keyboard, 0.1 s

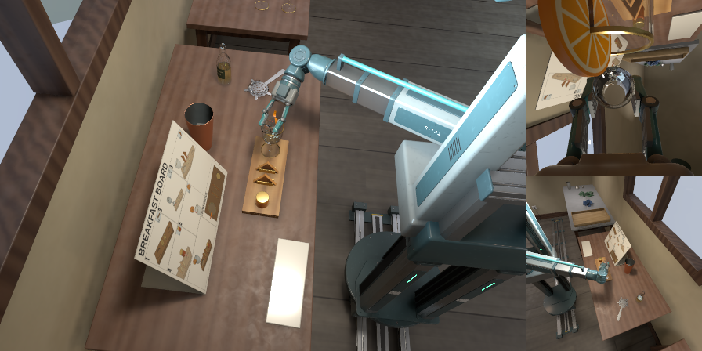R 61 1032 789, -43 49 -76, 87 0 -49, 37. Base. Camera 2046, 3 86 51, 100 -4 0

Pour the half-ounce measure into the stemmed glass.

> a1 s2 i5 l3 x9
